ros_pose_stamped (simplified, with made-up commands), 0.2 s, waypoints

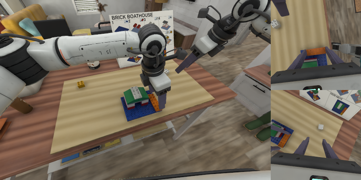R 527 -265 120, 31 20 -93, 55 -83 0, 60. L 407 -121 51, 5 -22 -97, -97 -24 0, 85. Base. Camera 148 -6 404, 66 -5 -75, -8 -100 0
right_pose: {position: {x: 0.5270, y: -0.2649, z: 0.1202}, orientation: {x: -0.940, y: -0.284, z: -0.183, w: 0.053}}
right_gripper: {position: 0.0597}
left_pose: {position: {x: 0.4073, y: -0.1212, z: 0.0509}, orientation: {x: 0.783, y: -0.611, z: 0.091, w: 0.072}}
left_gripper: {position: 0.0846}
base: {forward: 0.0000, left: 0.0000, turn_left: 0.000}

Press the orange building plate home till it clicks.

right_pose: {position: {x: 0.5270, y: -0.2649, z: 0.1201}, orientation: {x: -0.940, y: -0.284, z: -0.183, w: 0.053}}
left_pose: {position: {x: 0.4063, y: -0.1185, z: 0.0498}, orientation: {x: 0.787, y: -0.614, z: 0.048, w: 0.039}}
left_gripper: {position: 0.0687}
base: {forward: 0.0001, left: 0.0002, turn_left: 0.000}
